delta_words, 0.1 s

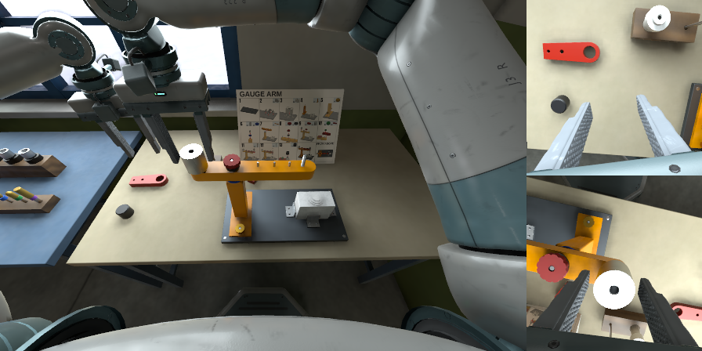R -160 278 291, 0 100 -1, -100 0 -9, 67. L -348 345 384, 0 100 0, 97 0 25, 61. Base. Head 0 50. Camera 565, 0 77 64, 100 0 0

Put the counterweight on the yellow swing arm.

R near 1 tipaway 0 open 1 L right 2 down 1 cw 1 close 3 B500500500 E500500
